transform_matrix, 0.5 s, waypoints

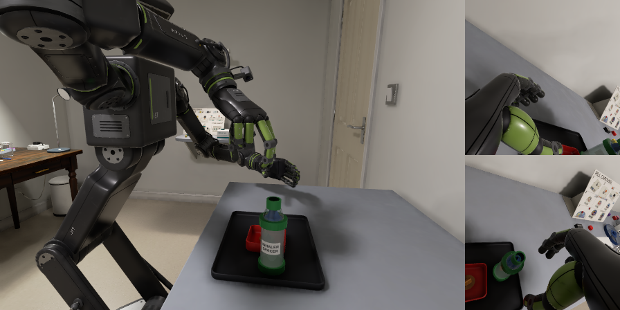R 399 -286 235, 3 1 -100, 78 -63 2, 67, tips 15 6 124, 23 88 125, 6 88 125, -10 40 66, -21 40 59. L 474 -3 123, 11 -98 -15, -99 -11 0, 74, tips 15 -2 125, 21 -92 126, 4 -91 126, -12 -92 122, -27 -92 108. Base. Camera 435 -788 345, -13 97 -20, 99 14 0
right matrix: 0.629 0.777 0.031 0.399 0.777 -0.630 0.014 -0.286 0.030 0.015 -0.999 0.235; gripper: 0.067; thumb: 0.015 0.006 0.124; index: 0.023 0.088 0.125; middle: 0.006 0.088 0.125; ring: -0.010 0.040 0.066; little: -0.021 0.040 0.059
left matrix: 0.020 -0.994 0.106 0.474 -0.148 -0.108 -0.983 -0.003 0.989 0.004 -0.149 0.123; gripper: 0.074; thumb: 0.015 -0.002 0.125; index: 0.021 -0.092 0.126; middle: 0.004 -0.091 0.126; ring: -0.012 -0.092 0.122; little: -0.027 -0.092 0.108
base: 0.000 0.000 0.000

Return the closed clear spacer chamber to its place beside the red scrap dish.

done
